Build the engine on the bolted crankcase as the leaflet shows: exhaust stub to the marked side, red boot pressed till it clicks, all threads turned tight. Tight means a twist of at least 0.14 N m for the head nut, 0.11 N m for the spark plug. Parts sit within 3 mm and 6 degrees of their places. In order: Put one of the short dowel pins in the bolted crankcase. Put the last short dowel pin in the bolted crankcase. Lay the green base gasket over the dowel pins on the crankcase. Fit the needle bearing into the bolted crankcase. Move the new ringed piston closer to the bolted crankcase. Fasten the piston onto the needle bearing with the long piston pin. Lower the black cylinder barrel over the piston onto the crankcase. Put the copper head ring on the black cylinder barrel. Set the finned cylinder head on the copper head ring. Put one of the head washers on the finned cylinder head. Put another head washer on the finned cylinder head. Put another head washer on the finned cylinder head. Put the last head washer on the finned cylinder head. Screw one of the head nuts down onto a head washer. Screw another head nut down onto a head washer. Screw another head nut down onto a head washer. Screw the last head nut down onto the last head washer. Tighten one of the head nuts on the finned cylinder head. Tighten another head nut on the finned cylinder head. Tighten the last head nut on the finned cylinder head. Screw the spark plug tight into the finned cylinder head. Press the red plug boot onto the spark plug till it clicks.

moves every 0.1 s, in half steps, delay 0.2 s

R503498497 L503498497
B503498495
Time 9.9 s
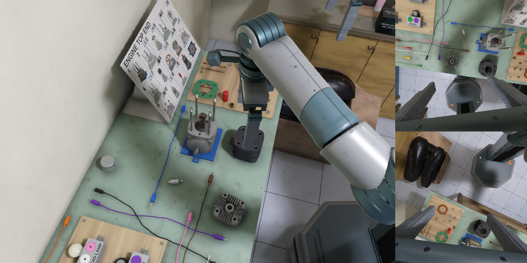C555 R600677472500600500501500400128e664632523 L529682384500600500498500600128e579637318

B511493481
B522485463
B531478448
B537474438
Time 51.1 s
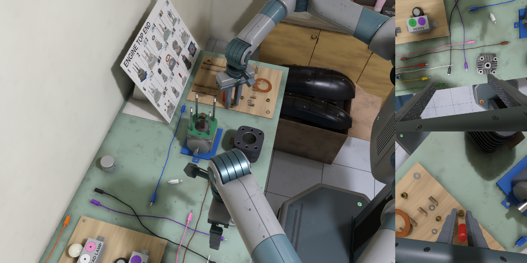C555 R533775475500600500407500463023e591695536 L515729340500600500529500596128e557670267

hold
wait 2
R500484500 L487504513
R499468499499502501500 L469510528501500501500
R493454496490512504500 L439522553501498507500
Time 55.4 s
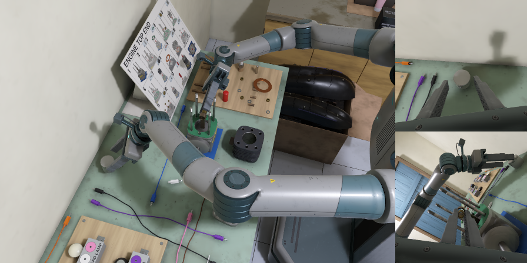C555 R506742440472500404463592511015e605739534 L429765408440580502504500600061e522692341

R500498486 L483520503
R499498484 L480526500
R499498484 L482524499
L490518499
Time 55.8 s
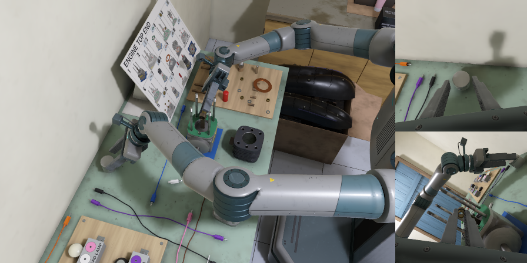C555 R505742438472500404463592511015e604739533 L427767408439580503504500600054e522694344

hold
hold
L501498499
L501498499500502500460
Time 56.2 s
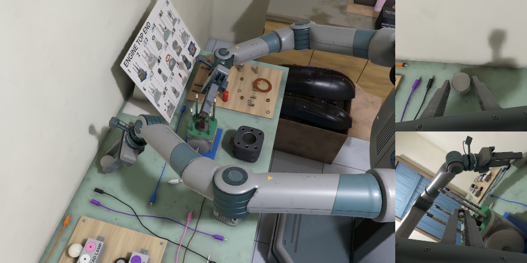C555 R505742437472500404463592511015e603739532 L424770408439580503504500600054e522696345

L501498499500500500460
L501498499500500500460
L503498500500500500490
L503498500500500500490
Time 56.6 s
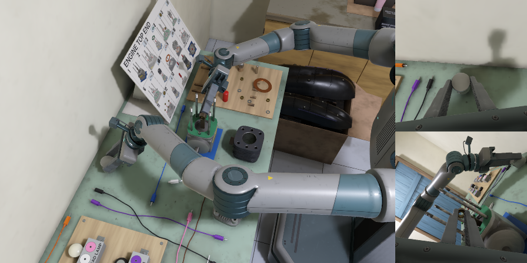C555 R505742437472500404463592511015e603739532 L424770408439580503505500600045e522696346

L504498499500500500490
hold
hold
hold
hold
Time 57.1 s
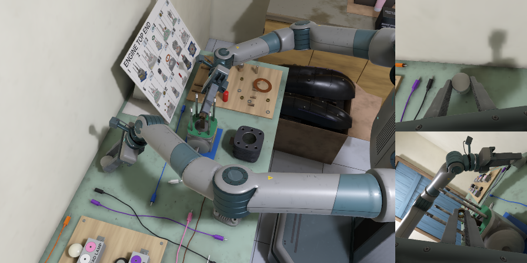C555 R505742437472500404463592511015e603739532 L424770408439579503505500600045e522696345

hold
R501498499500500500510
R501498499500500500505
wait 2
R503498503
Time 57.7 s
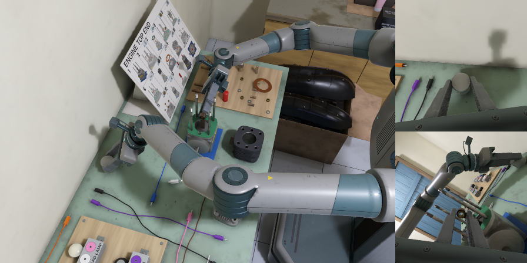C555 R505742437472500404463592511020e603739532 L424770408439579503505500600045e522696345

R506498511
R507498516
hold
hold
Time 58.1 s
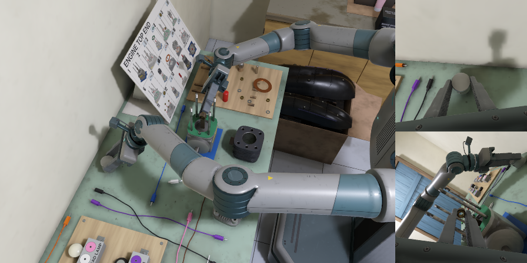C555 R505742438472500404463592511020e604739533 L424770408439579503505500600045e522696345

hold
R501498499500500500480
hold
hold
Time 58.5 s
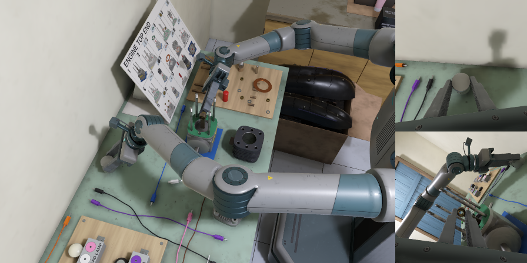C555 R505742439472500404463592511015e604739533 L424770408439579503505500600045e522696345

hold
R503498497
R501498493
R500498489
R499498484
R499498484
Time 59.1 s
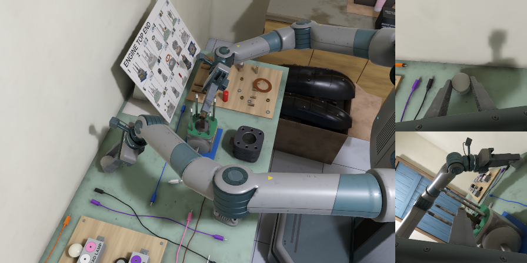C555 R505742439472500404463592511000e604739533 L424770408439579503505500600045e522696345

R499498487
Re492494497
hold
hold
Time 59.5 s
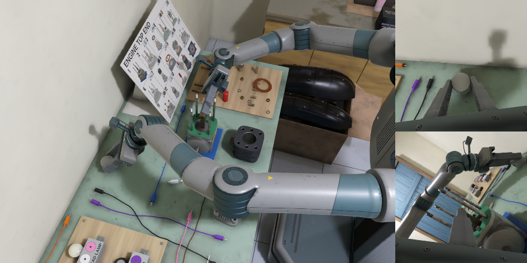C555 R505742437472500404463592511000e603739532 L424770408439579503504500600045e522696345

hold
hold
R506496514 L504484499
R513496535 L508470497
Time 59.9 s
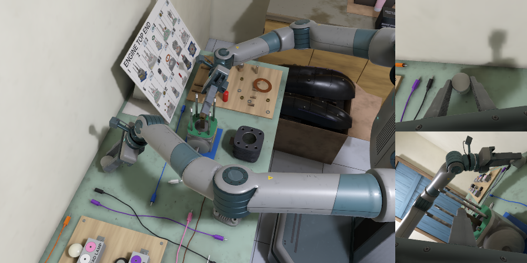C555 R505742437472500404463592511000e603738533 L425770408439580503504500600045e522696345

R523498571 L530456493
R532498596501500499500 L558454487
R539500609510500496500 L597462481
R546502610524500493510 L623474475
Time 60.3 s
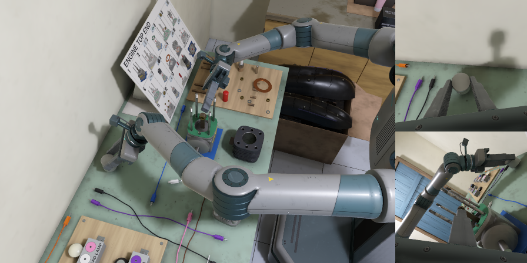C555 R507742446472500404463592511000e608737537 L428765408439579503505500600045e522692341

R557508616547500487509 L634490472e508470421
R570512626566500481500 L630504474e510478433
R583520633582500477500 L607520477
R593526637590500474508 L579530483
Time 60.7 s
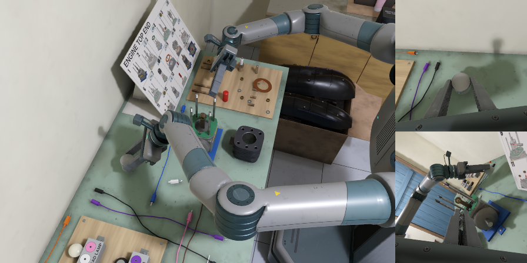C555 R516743465473522406469590530008e617724548 L448763404439579503505500600045e524686327

R598532634592498473500 L545536488
R602534632595500473511 L523536494
R605540627596500471500 L508526497
R608542624596500471500e521412510 L504516499
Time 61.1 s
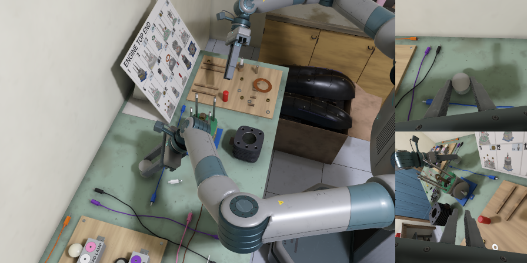C555 R531748487479568429481568571025e628701558 L458768402439580503504500600045e524688323

R609546620593498471500
R608548613589498473500 L501502499500500500517
R595550597576498477500
R578548577559500483500
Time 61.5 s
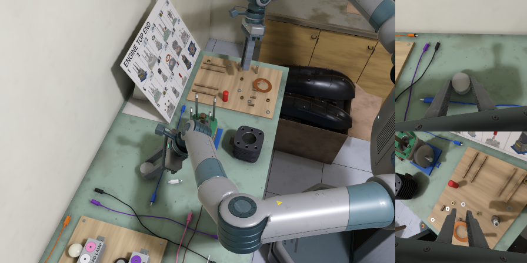C555 R549756507492596473488526596025e632689560 L458770402440580503504500600057e524689323

R555542552537500489500
R536534532
R520522514
hold
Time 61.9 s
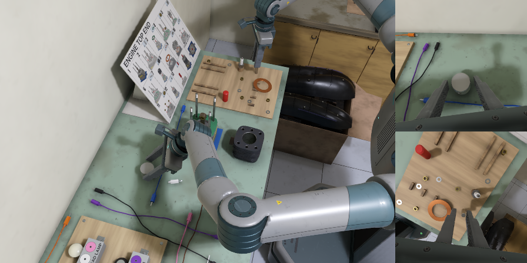C555 R560763518500600499490500599025e634688560 L458771402440580503504500600062e524689323

hold
hold
hold
L501494499497504492500
L501492499493510482500
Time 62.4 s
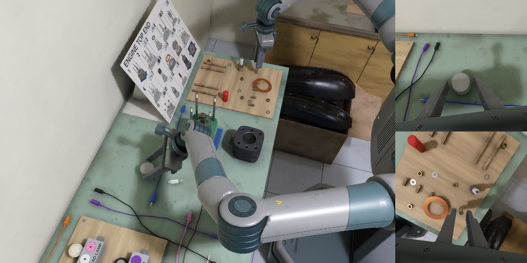C555 R561765519500600500489500599025e635689560 L458771402440580503504500600062e524689323

L500488497487520465500
L501488499483528449500
L500486497481536439500
L501484499484538434500
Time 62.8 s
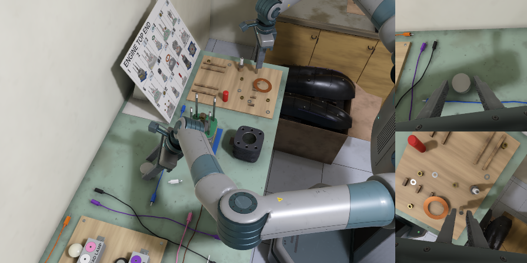C555 R561765519500600500489500599025e635689560 L458770402453589502514505599062e524685326

L504484501490538439500
L506486503494532449500
L507490501496526462500
L506492500497518472500
